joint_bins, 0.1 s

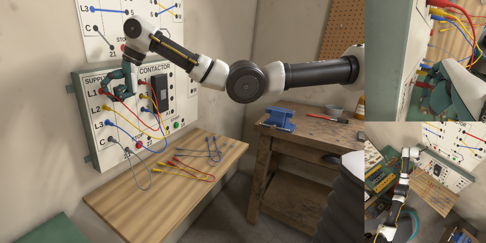R joints 75 19 45 12 -94 149, 709 -434 377, 87 17 -45, -40 -26 -88, 1, tips 16 35 106, 19 56 108, 7 45 62, -10 42 56, -22 41 51. Torso joints 448. Base. Camera 568 190 549, -15 -90 -41, -99 17 -2

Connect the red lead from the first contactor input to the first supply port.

130 128 125 128 129 127 0 128 128 128 128 128 128 128 128 128 128 128 128 128 128 128 128 128 128 128
